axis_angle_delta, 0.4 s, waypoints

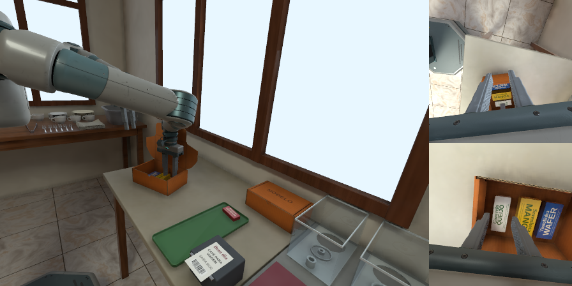R 617 -103 66, 0 0 -100, -27 96 0, 48. L 558 202 257, 3 -14 -99, 96 27 -1, 35. Base. Camera 72 -896 556, 70 64 -31, 69 -72 7

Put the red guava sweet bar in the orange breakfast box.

right position: 0.8 -4.9 6.2; rotation: 0.02 0.04 1.00 8.2
left position: 0.0 0.0 0.0; rotation: 0.97 -0.25 0.07 0.1
base: 0.0 0.0 0.0
